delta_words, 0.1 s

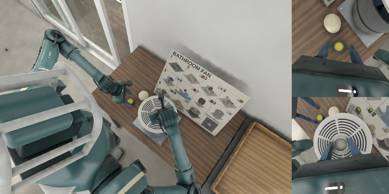R 24 899 292, -17 90 41, 93 0 38, 48. L -127 990 402, 43 90 -2, -4 -1 -100, 59. Base. Camera 1051, -3 92 38, 100 4 0

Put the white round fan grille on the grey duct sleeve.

R down 3 tipaway 0 close 9 L right 0 B500500500
